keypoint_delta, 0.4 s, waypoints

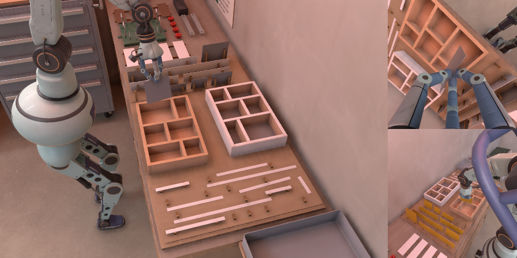R -148 865 1102, 13 96 -26, -40 28 87, 0, tips 0 -9 146, 6 4 146, -5 4 147. Base. Camera 1079, 0 72 70, 100 0 0

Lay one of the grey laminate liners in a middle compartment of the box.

R521544472546456442545468434t500509496i490494493m511493493 B500500500
